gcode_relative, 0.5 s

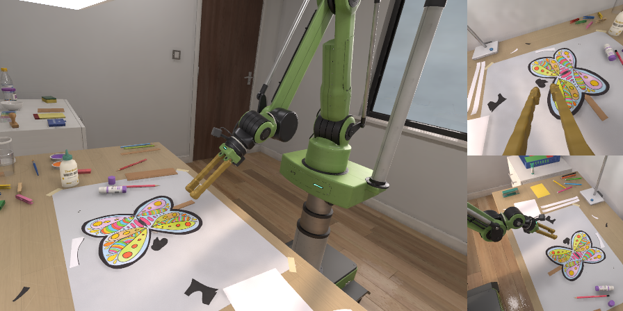R 728 38 891, 70 -9 -71, -13 -99 0, 22. Camera 1068 626 1263, -58 -73 -35, -80 59 11

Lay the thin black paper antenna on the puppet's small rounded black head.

G91 G1 X-4.9 Y0.0 Z3.0
